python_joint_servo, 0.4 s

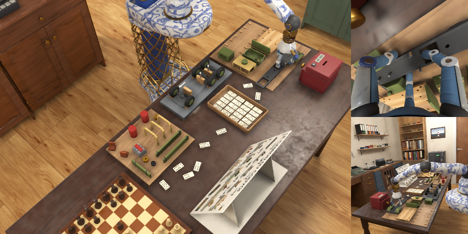R joints -28 72 -37 56 40 62 146, 660 130 24, 0 0 -100, -88 -47 0, 59, tips 0 -37 147, 33 19 147, -33 19 147. Torso joints 529. Base. Camera 1174 -1209 1398, -42 42 -80, 76 65 -6
arm.servo_j([-0.496, 1.264, -0.639, 0.985, 0.697, 1.082, 2.549])
arm.gripper.move(0.059)
arm.move_thumb(0.000, -0.037, 0.147)
arm.move_index(0.033, 0.019, 0.147)
arm.move_middle(-0.033, 0.019, 0.147)
torso.move(0.529)
base.move(0.000, 0.000, 0.000)

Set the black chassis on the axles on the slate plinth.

arm.servo_j([-0.496, 1.263, -0.639, 0.986, 0.697, 1.082, 2.548])
arm.gripper.move(0.037)
arm.move_thumb(0.000, -0.021, 0.143)
arm.move_index(0.014, 0.008, 0.141)
arm.move_middle(-0.016, 0.009, 0.141)
